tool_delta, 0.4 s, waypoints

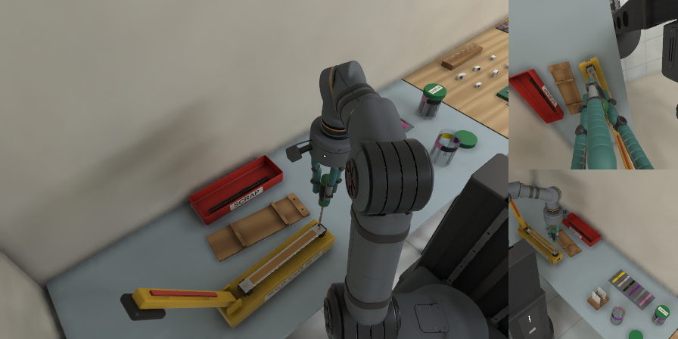R 142 692 536, 0 100 0, 87 0 -50, 31. Base. Camera 924, -3 75 66, 100 4 0

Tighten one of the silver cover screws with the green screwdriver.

R500498500500500389489 B500500500
